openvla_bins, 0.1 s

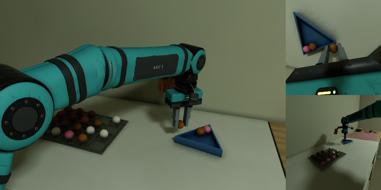R 126 94 949, -5 91 42, -92 11 -37, 27. Camera 558, 5 -91 -42

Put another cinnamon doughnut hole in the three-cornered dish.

143 128 131 129 122 125 62
